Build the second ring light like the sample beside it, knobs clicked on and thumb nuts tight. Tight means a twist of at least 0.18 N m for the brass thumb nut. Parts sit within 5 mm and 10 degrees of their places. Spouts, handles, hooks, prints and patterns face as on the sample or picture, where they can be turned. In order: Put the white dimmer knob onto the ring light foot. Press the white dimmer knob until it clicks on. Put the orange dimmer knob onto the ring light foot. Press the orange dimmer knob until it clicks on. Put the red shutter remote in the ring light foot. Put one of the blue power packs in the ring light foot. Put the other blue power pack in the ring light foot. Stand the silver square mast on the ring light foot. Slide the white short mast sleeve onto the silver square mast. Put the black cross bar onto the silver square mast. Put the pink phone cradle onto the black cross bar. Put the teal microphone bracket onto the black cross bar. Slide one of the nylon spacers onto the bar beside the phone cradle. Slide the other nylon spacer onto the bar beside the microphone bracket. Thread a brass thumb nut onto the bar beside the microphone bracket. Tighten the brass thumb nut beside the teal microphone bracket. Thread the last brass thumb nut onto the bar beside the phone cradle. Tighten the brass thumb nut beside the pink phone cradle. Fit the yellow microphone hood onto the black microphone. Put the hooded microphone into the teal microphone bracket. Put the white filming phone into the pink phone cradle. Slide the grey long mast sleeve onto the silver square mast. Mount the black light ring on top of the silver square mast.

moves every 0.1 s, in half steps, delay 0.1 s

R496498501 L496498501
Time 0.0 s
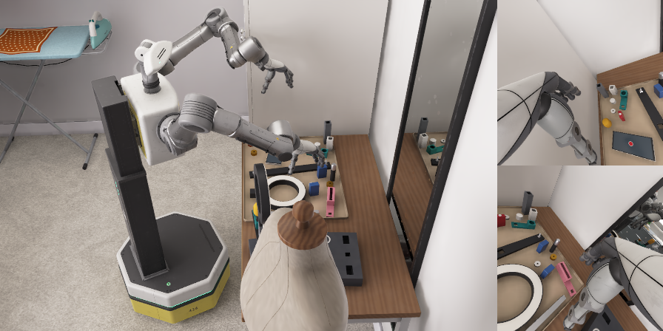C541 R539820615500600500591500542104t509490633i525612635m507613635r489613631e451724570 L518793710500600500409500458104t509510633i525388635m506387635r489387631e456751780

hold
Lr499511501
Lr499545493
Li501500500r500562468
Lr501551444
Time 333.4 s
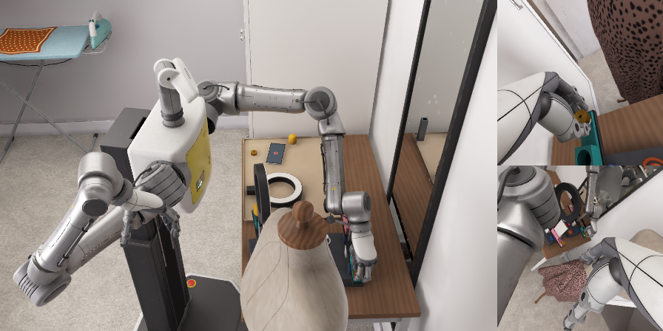C541 R429737460492597479588517545104t509490633i525612635m507613635r489613631e366750439 L574841507498600500474499596024t515471634i526431636m507428636r489453560e550744604

L499498502501418498500t500501500i500499500m500499500e505584529
Re497496503 L500496500501396498500t499504500i500496500m500497500
L501496498501386498500i499493499m500496499r500501504
L498498499503386499500i499493499m500496499r500501506
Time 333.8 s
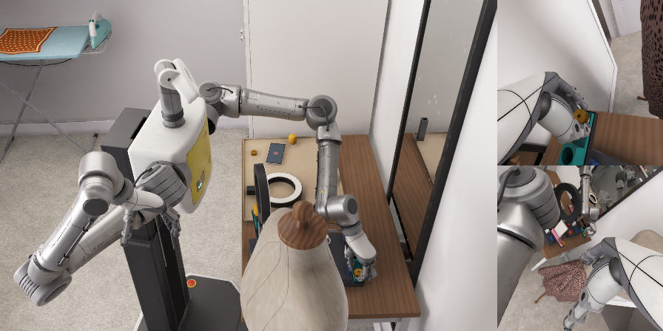C541 R429737460492597479587517545104t509490633i525612635m507613635r489613631e365749440 L575841507497600500422498563030t515473634i526429636m507424636r489454560e549759605

L498500499503386499500i500496500m500499500r500501507e473534408
L498500499505392498500t501496500i500504500m500503500r500502508
L497498501505410498500t501494500i500505500m500505500e466520411
L495498502504436499500i500506500m500505500
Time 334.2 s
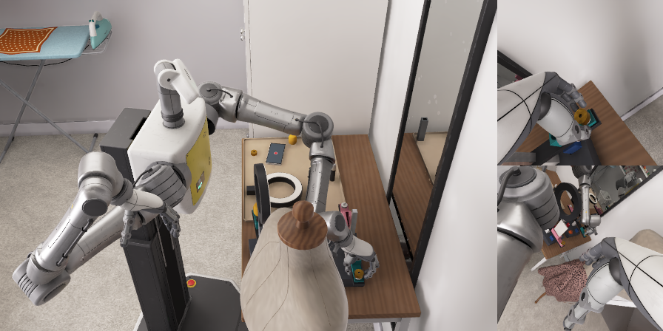C541 R429737460492597479588517545104t509490633i525612635m507613635r489613631e365749440 L575841507498600499401498488031t515472634i526426636m507424635r489457570e544765589

Lt501496500i500505500m500505500
R498498506 L497500503503500499500t500499500i500505500m500505500
L499500504501528498500t500498499i499501499m500501499r500500499
L497498503498554499500t501492498i499502499m500502499r500499498e521482543
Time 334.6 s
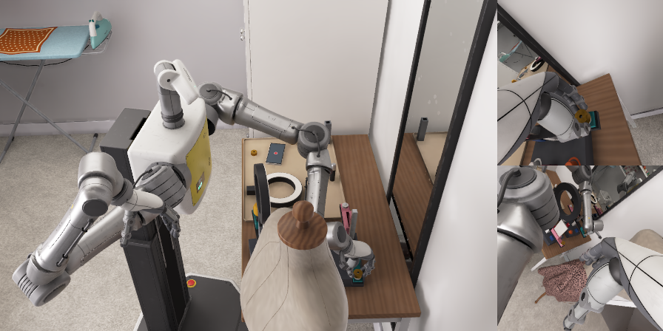C541 R429737460492597479588517545104t509490633i525612635m507613635r489613631e365749440 L575841507498600500404498472024t515470635i526431636m507429636r489457572e543765587

L497498503497584501500t501487496i499504498m500503498r500500497
L497498503497606501500t501488497r500500497e531472581
L496498505497616501500t501489497i499506498m500505498r500500497
L496496505497616501500t500490498r500500497e520468571
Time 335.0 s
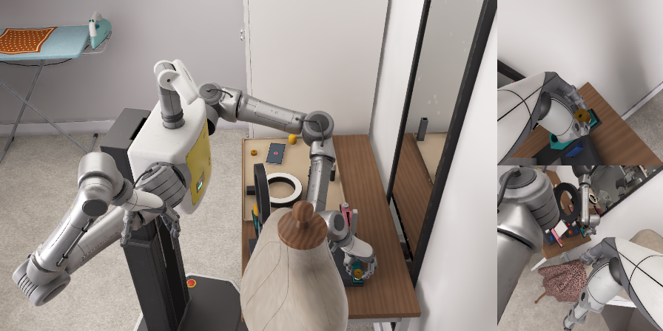C541 R429737460492597479588517545104t509490633i525612635m507613635r489613631e365749440 L574841507498600501406498534022t516468634i525430635m507428635r489457568e549760602

L496498505497616501500t500490498r500500497
L499498504495610502500t500489498i500506499r500500497e506434513
L501498504495586502500t500489497r500499497
L501494503496562501500t500491497m500506498r500499497e489418452
